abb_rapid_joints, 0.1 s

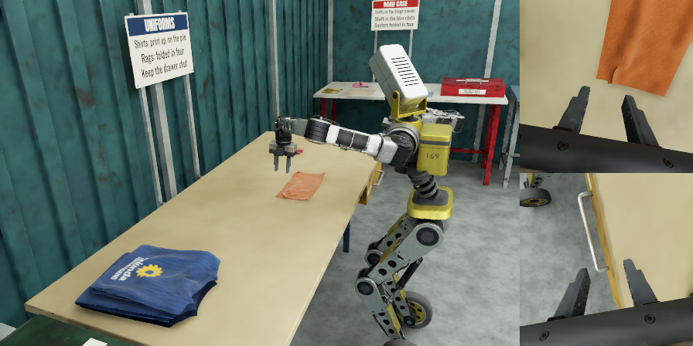R joints 107 134 -96 115 96 -89 -110, 184 -524 902, 27 18 -95, 96 1 27, 44. L joints 110 25 -112 79 107 -78 -41, 534 133 951, 8 0 -100, -100 -1 -8, 42. Torso joints 355. Base. Camera -102 1711 1620, 40 -84 -37, -91 -41 -5
T_ROB_R: MoveAbsJ [107.4,134.1,-96.3,115.2,96.5,-89.2,-109.8], vmax, fine, tool0;
T_ROB_R: g_MoveTo 43.7;
T_ROB_L: MoveAbsJ [110.2,25.3,-112.3,78.8,106.9,-78.2,-40.5], vmax, fine, tool0;
T_ROB_L: g_MoveTo 42.0;
Set_torso [354.5];
Set_base [0.0,0.0,0.0];

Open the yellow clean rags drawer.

T_ROB_R: MoveAbsJ [107.4,138.6,-96.1,112.1,96.2,-89.9,-117.6], vmax, fine, tool0;
T_ROB_L: MoveAbsJ [110.2,25.2,-112.3,78.7,106.9,-78.1,-40.5], vmax, fine, tool0;
